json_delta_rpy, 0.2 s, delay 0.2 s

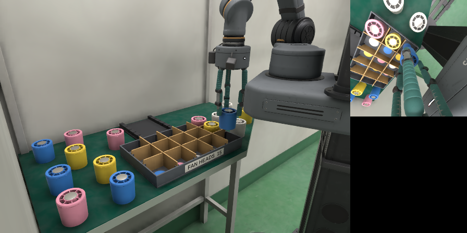R 228 48 136, 0 1 -100, -52 -85 -1, 55. Base. Camera 10 747 389, 48 -80 -36, -86 -51 -1

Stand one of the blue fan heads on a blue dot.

{"arm": {"position": {"x": -0.1, "y": -0.6, "z": -27.0}, "rotation": {"roll": -0.1, "pitch": -0.3, "yaw": 0.0}, "grip": 0.39}}
